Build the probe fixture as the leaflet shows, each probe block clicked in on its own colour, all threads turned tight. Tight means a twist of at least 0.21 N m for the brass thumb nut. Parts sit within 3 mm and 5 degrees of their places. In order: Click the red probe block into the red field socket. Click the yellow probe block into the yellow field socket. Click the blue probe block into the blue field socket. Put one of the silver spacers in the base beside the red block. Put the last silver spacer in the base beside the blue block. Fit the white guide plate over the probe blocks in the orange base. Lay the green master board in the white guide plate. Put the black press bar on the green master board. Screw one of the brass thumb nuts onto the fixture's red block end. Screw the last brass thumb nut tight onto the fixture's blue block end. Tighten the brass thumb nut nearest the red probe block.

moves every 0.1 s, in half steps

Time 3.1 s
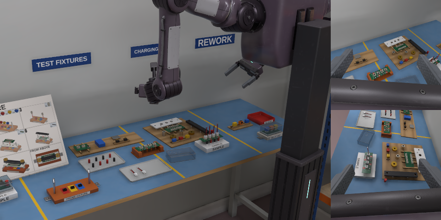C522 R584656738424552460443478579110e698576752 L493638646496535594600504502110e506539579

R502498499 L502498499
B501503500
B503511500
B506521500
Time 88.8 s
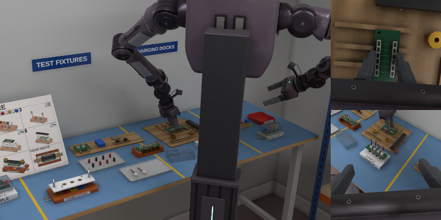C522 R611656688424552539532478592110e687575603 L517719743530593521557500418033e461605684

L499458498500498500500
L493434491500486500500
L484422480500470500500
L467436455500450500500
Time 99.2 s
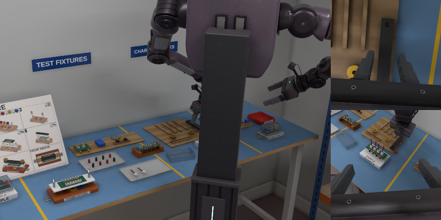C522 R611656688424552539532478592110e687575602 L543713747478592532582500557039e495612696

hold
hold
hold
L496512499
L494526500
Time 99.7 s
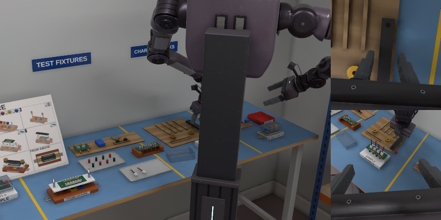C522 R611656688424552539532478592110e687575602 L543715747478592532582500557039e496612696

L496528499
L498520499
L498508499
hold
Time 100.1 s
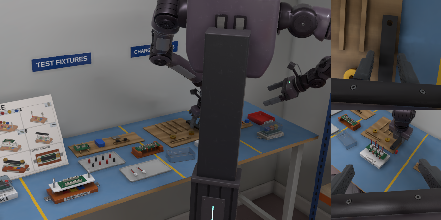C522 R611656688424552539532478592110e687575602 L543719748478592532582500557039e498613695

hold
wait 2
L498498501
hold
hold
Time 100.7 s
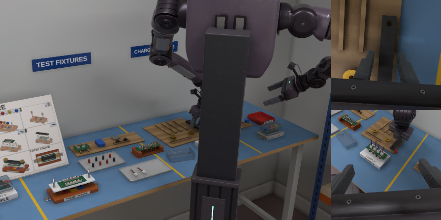C522 R611656688424552539532478592110e687575602 L543719748478592532582500557039e498613695

hold
L498498499499500498475
hold
hold
hold
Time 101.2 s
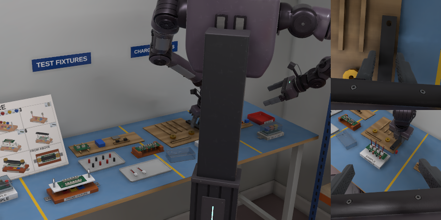C522 R611656688424552539532478592110e687575602 L543719748479593531582500557026e498613696

hold
hold
L498488499
L498468499
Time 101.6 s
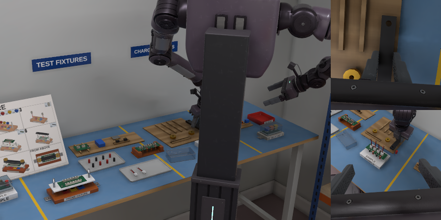C522 R611656688424552539532478592110e687575602 L543718748479593531582500557023e497613696

L494444493500498500500
L487422485500492500500e469484509
L470420469500482500500
L447438444498472501500
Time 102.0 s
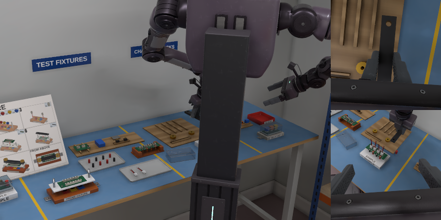C522 R611656688424552539532478592110e687575602 L540703745477593530578499562023e489610696

L429464424499470502500
L422480416501474502500
L422492414500476500500
L422500414498474501500
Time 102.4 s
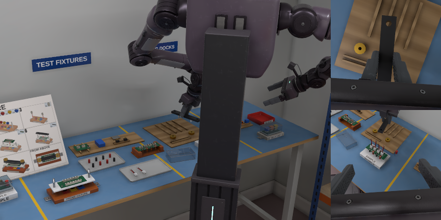C522 R611656688424552539532478592110e687575603 L524698727471592525564499577023e475613688

L424502413498474501500e448492471
L423502411498474501500e446474484
L424502413498474501500e447464490
L424502413501472502500e448458494
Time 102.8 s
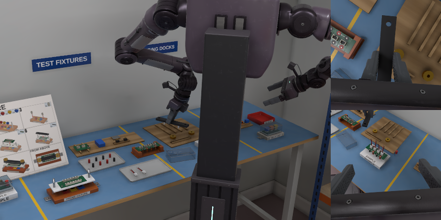C522 R611656688424552539532478592110e687575603 L508698708467593518548500588023e462608683

L424502413500472500500e449456487
L424500413498474501500e447462473
L426500413498474501500
L426502413500474500500
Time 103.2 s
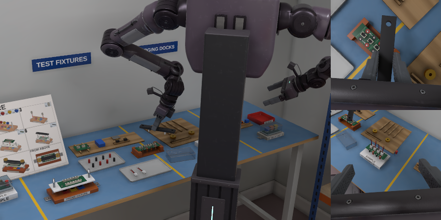C522 R611656688424552539532478592110e687575603 L491698689463592511528500596023e450599677

L426502415500474500500
L426500415500474500500
L426500413499474498500
L426500415499474498500
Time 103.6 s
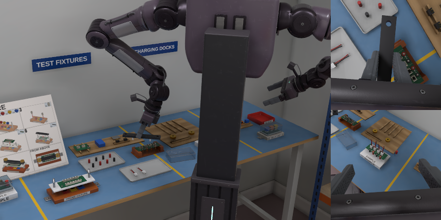C522 R610656688424552539532478592110e687576603 L474699670462592503508500600023e439587667

L428500414500474500500
L428500414500472500500
L428500414500472500500
L428500414500474500500
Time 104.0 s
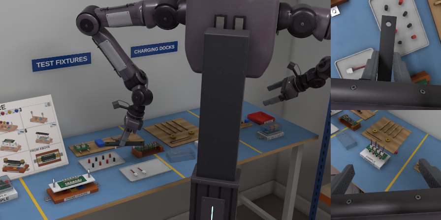C522 R610656688424552539532478592110e687576603 L458699651462592495487500599023e433573660

L429500416500474500500
L428500414499474498500
L428500414501474498500
L428500414502474499500
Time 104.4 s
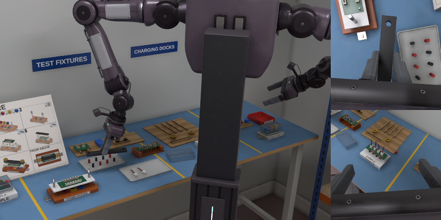C522 R610656688424552539532478592110e687576603 L442699633464593488468500595023e431565657

L428500414500474500500
L430500414500474500500
L431498416500478500500
L431500416500484500500
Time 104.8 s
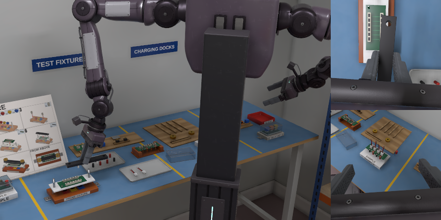C522 R610656688424552539532478592110e687576603 L426699614467593481450500587023e431565656

L438504428500490500500
L456514448
L477514469
L492506486
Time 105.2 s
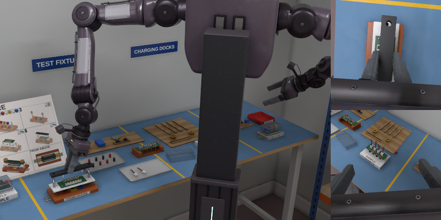C522 R610656688424552539532478592110e687576603 L416702602468593480447500585023e431571655

hold
hold
hold
hold
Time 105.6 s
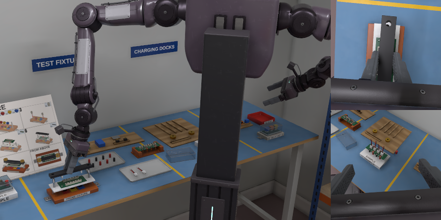C522 R610656688424552539532478592110e687576603 L416702602468593480447500585023e431572654

hold
L502500499
hold
L501500498
L501500498
hold
L501500498
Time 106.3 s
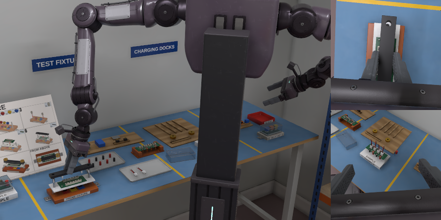C522 R610656688424552539532478592110e687576603 L416702602468593480447500585023e431572654

L501504498
L501508498499500502500
L501510498
L503510497
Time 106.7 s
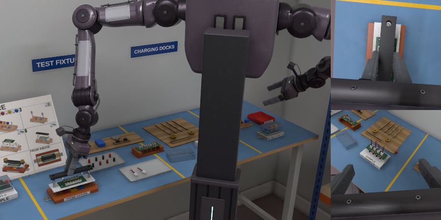C522 R610656688424552539532478592110e687576603 L416704602467592479447500585023e432573654

L501510498
L499510498
L499510498
L501510498
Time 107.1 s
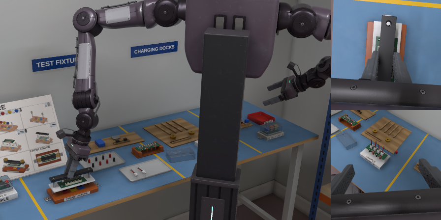C522 R610656688424552539532478592110e687576603 L416706602467592479447500585023e432576654

L501510498
L501510498
L501508498
hold
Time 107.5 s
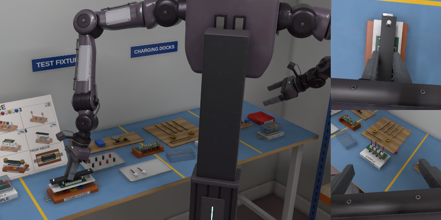C522 R611656688424552539532478592110e687576603 L416708602468592480447500585023e432577653

hold
hold
L499500498
L499496498
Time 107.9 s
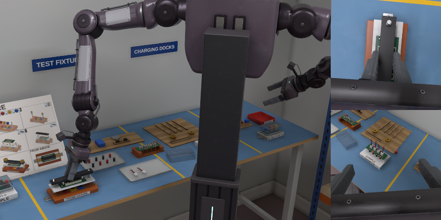C522 R610656688424552539532478592110e687576603 L416708602468592479447500585023e432577653

hold
L499498498500498500500
hold
L499500498
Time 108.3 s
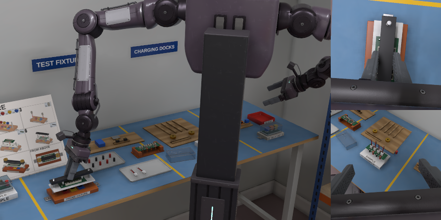C522 R610656688424552539532478592110e687576603 L416708602468592479446500584023e432577654

L501502498
L501504498
hold
hold
hold
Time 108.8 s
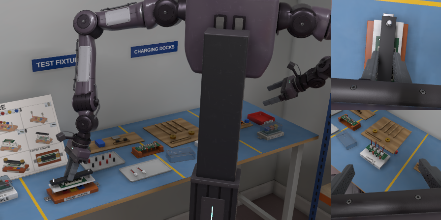C522 R610656688424552539532478592110e687576603 L416709601468592479446500584023e432578653

L499502498
L499506498500500500510
L501504498500500500509
hold
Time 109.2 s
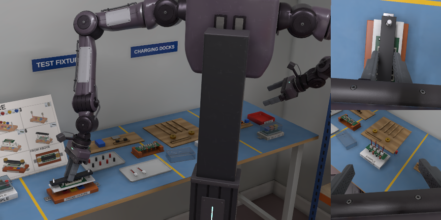C522 R610656688424552539532478592110e687576603 L416709601468592479446501584031e432578653

hold
hold
hold
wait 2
L500478500
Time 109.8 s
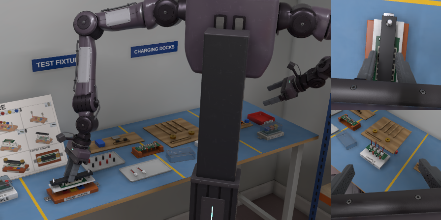C522 R610656688424552539532478592110e687576603 L416709602468592479446501584032e432578653

L503458503500500500510
L521452521500502500500
L542456546502506499500
L556474567503514497500
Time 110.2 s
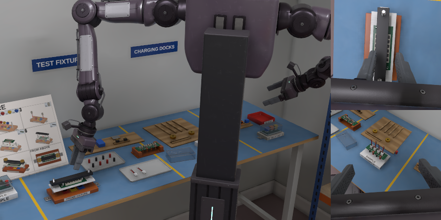C522 R610656688424552539532478592110e687576603 L422699609467593480449500586033e431568656

L563492578503520495500
L569500582504524493500
L569500584504528491500
L569502582504530491500
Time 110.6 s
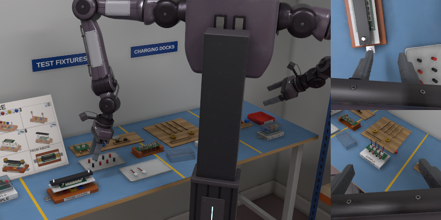C522 R610656688424552539532478592110e687576603 L437699628470595489467501594042e431563657

L566502581504528493500
L569500582502528493500
L571500582502526491500
L570502580502524491500
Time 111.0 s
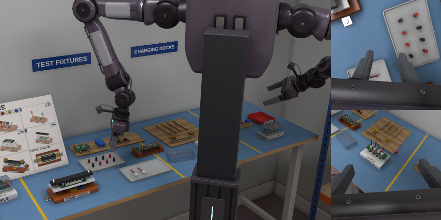C522 R610656688424552539532478592110e687576603 L453699646474597496488500599042e431563658

L568502581502524493500
L568502581500524492500
L568502579500526492500
L568504581499530490500
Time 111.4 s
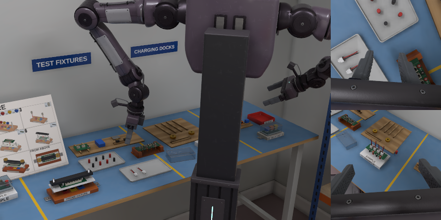C522 R610656688424552539532478592110e687576603 L468700665480598501508500600042e432569659

L568508581499534490500
L570512580499534490500e516548527
L570514578499534490500
L568516581497532490500
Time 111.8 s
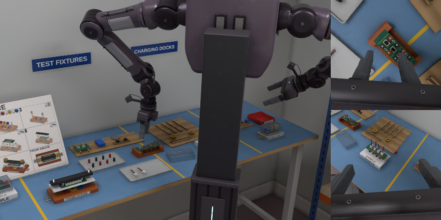C522 R610656688424552539532478592110e687576603 L483703683489599504534500594042e436579665

L570516578495530491500
L570516578497530490500
L567516577498530492500
L567516577496528493500
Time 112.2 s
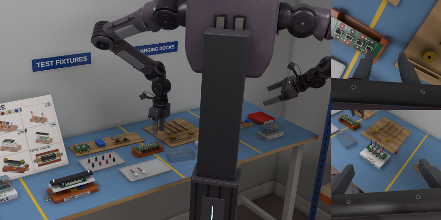C522 R611656688424552539532478592110e687575603 L499707701496600502555500584042e443591673

L567514577496526493500
L567518575496520495500e563540553
L561524568497514497500
L541532549
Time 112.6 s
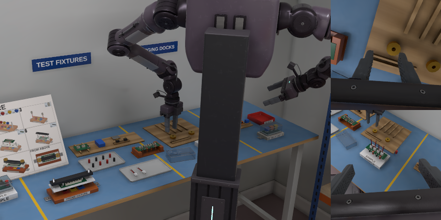C522 R611656688424552539532478592110e687575603 L513712717500600499566501575042e457601684

L519534522
L506522507502500499500
hold
hold
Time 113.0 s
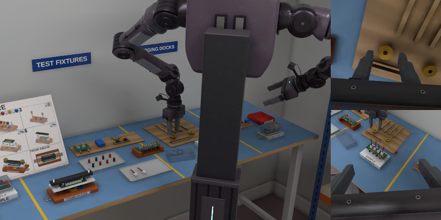C522 R611656688424552539532478592110e687575603 L514716719500600500566500575042e461604685

hold
hold
hold
hold
L498498499
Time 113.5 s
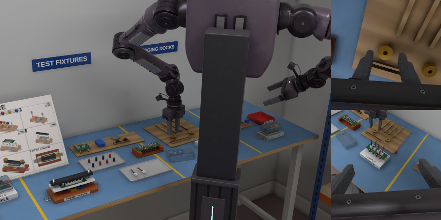C522 R611656688424552539532478592110e687575603 L514716719500600500566500575042e461604685

hold
hold
hold
L501514498
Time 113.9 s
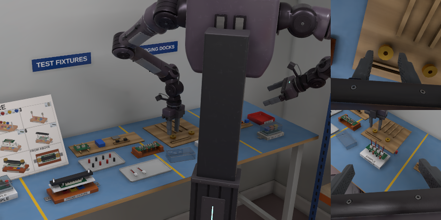C522 R611656688424552539532478592110e687575603 L514716719500600500566500575042e461604685

L501530496
L501530496
L501522498
L499512496
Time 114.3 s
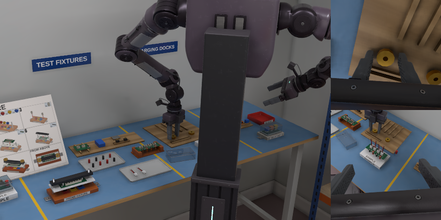C522 R611656688424552539532478592110e687575603 L514722719500600500566500575042e464607685

hold
hold
hold
L500498500500500500477
hold
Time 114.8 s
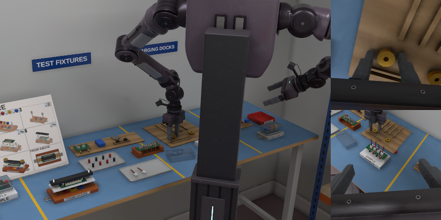C522 R611656688424552539532478592110e687575603 L515722719500600500566500575042e464607685

hold
hold
hold
hold
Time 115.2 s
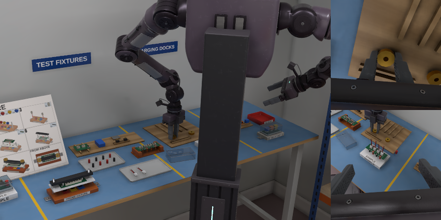C522 R611656688424552539532478592110e687575603 L515722719500600500566500575027e464607685

L498488499
L498470499
L499446498500496500500
L496422495500486500500
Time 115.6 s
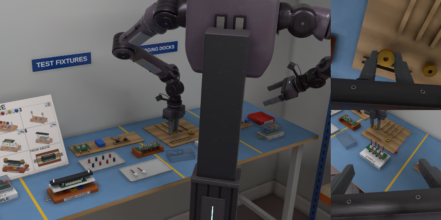C522 R611656688424552539532478592110e687575603 L515713718500600500564500577027e461604685

L487416485500468500500
L469430465500448500500
L451452445500438500500
L437470431499438498500
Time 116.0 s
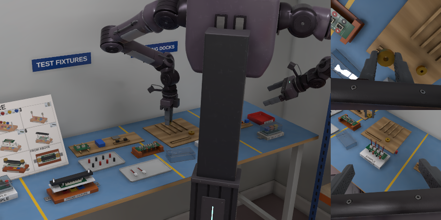C522 R611656688424552539532478592110e687575603 L507700710500600501529499596027e450597679

L430482422499442498500
L429492418500448500500
L431498418498450501500
L430500420498446501500
